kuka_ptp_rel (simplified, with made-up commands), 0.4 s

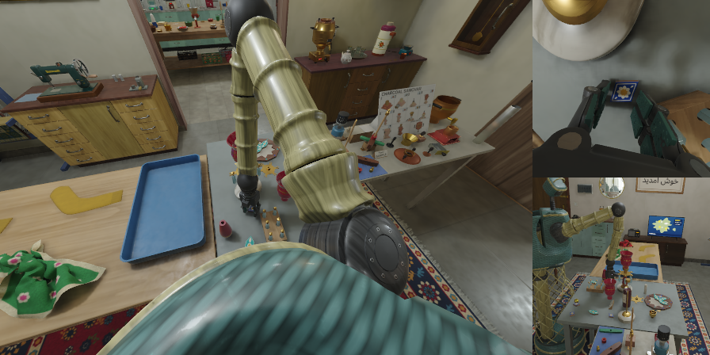R joints 121 24 -4 130 36 14 14, 470 -348 29, 0 0 -100, -95 -32 0, 46. Torso joints 832. Base. Head -48 49. Camera 102 -58 817, 44 -48 -76, -74 -67 0

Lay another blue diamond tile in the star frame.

PTP_REL {A1 -0.05, A2 -0.09, A3 0.10, A4 -0.01, A5 0.05, A6 0.01, A7 0.06}
GRIP(25.2)
